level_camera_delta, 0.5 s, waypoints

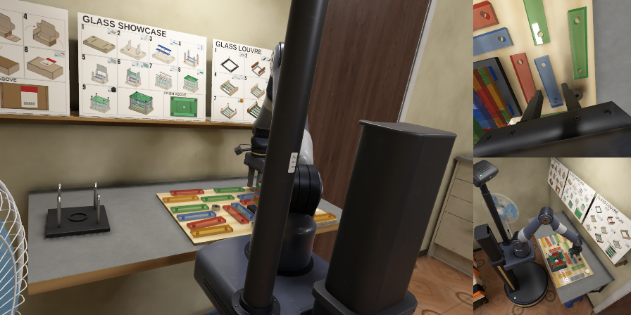R 123 410 1158, 0 100 0, -57 0 82, 40. Base. Camera 463, 3 26 97, 99 -14 0

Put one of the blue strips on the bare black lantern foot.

R500528496501500501500 B500500500
